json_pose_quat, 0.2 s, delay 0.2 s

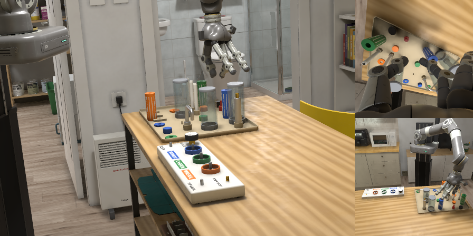R 584 441 158, 4 -5 -100, 75 -66 6, 27, tips 0 -26 176, 30 122 159, 0 24 178, -30 122 159. Base. Camera 951 -1618 534, -24 94 -25, 97 23 -7
{"arm": {"position": [0.584, 0.441, 0.158], "rotation": [0.030, 0.911, 0.412, 0.010], "gripper": 0.027, "thumb": [0.000, -0.026, 0.176], "index": [0.030, 0.122, 0.159], "middle": [0.000, 0.024, 0.178], "ring": [-0.030, 0.122, 0.159]}, "base": [0.000, 0.000, 0.000]}

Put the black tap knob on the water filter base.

{"arm": {"position": [0.584, 0.474, 0.115], "rotation": [0.024, 0.877, 0.480, 0.016], "gripper": 0.028, "thumb": [0.000, -0.027, 0.176], "index": [0.030, 0.125, 0.156], "ring": [-0.030, 0.126, 0.156]}}
